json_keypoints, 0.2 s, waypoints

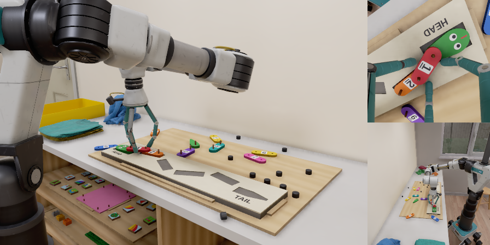R 440 -157 45, 0 -2 -100, 100 -5 0, 52, tips 0 -33 200, 28 16 199, -27 16 200. Base. Camera -555 -499 409, 95 17 -26, 17 -98 -2
{"arm": {"points": [439.5, -154.7, 165.0, 404.2, -155.6, 44.9, 475.8, -159.0, 45.2], "thumb": [0.0, -33.2, 199.5], "index": [27.6, 16.3, 199.1], "middle": [-26.8, 16.3, 199.6]}, "base": [0.0, 0.0, 0.000]}

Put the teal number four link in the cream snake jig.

{"arm": {"points": [441.6, -164.7, 185.0, 391.8, -160.3, 64.8, 491.8, -174.0, 65.2], "thumb": [0.0, -49.2, 199.6], "index": [42.6, 25.3, 199.0], "middle": [-42.8, 24.3, 199.6]}, "base": [-0.1, 0.0, 0.000]}
